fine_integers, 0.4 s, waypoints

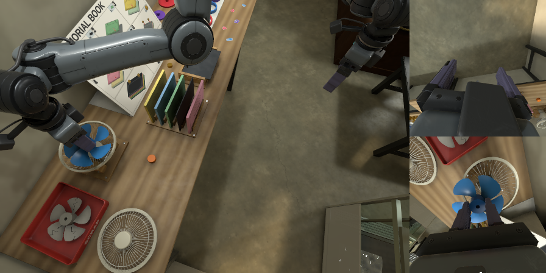R -19 -662 1003, 0 0 -100, -100 -5 0, 35. L 390 -34 1019, 0 0 -100, 0 -100 0, 94. Base. Camera 350 -611 1490, -26 32 -91, 76 65 1
-1864,-66165,100311,-22744,21606,-24,3482,39049,-3449,101918,31406,-3,-6,9400,0,0,0

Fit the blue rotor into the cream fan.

-5331,-66842,98637,-22765,21631,-3,22,39059,-3450,101915,31415,-2,2,9400,-8,1,-4
